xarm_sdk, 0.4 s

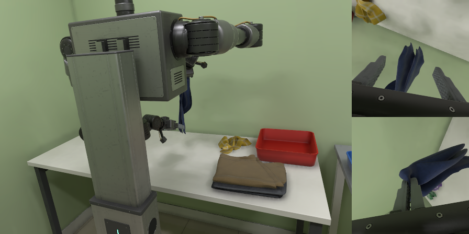R 562 -1 452, 72 45 -53, -45 -28 -85, 4. L 443 33 174, 87 -19 -45, 11 98 -19, 90. Base. Camera -715 -499 636, 87 39 -30, 39 -92 -8
right.set_servo_cartesian([562.1, -0.7, 452.1, -121.9, -0.1, -57.9])
right.set_gripper_position(32)
left.set_servo_cartesian([442.9, 32.8, 174.2, -157.5, 60.6, -166.8])
left.set_gripper_position(696)
base.move(0.0, 0.0, 0.0)

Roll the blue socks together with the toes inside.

right.set_servo_cartesian([563.0, -0.7, 451.7, -121.9, 0.0, -58.0])
right.set_gripper_position(14)
left.set_servo_cartesian([507.0, 22.8, 151.2, -157.5, 60.5, -167.0])
base.move(0.1, 0.0, 0.0)
